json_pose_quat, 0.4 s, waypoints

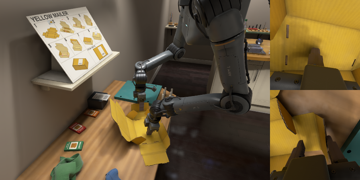R 293 -114 889, 0 0 -100, 31 -95 0, 56. L 220 73 836, 18 -14 -97, 31 -93 19, 0. Base. Camera 195 824 1569, 12 -85 -51, -99 -14 0
{"right": {"position": [0.293, -0.114, 0.889], "rotation": [0.001, -0.987, -0.159, 0.002], "gripper": 0.056}, "left": {"position": [0.220, 0.073, 0.836], "rotation": [0.084, 0.980, 0.166, 0.077], "gripper": 0.000}, "base": [0.000, 0.000, 0.000]}

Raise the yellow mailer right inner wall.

{"right": {"position": [0.280, -0.076, 0.881]}, "left": {"position": [0.220, 0.072, 0.826], "rotation": [0.084, 0.979, 0.166, 0.083]}}
